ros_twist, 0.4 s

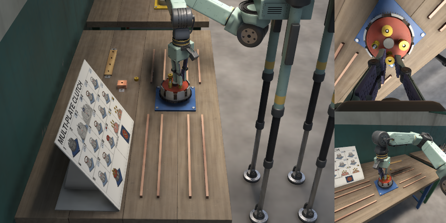R 525 260 116, 0 0 -100, -77 -64 0, 17. Base. Camera 535 1714 1052, 2 -80 -60, -100 -2 -1

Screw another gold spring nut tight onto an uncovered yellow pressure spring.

twist: {linear: {x: 0.001, y: 0.000, z: 0.000}, angular: {x: 0.00, y: 0.00, z: -2.02}}
gripper: {position: 0.008}
cmd_vel: {linear: {x: 0.000, y: 0.000}, angular: {z: 0.000}}
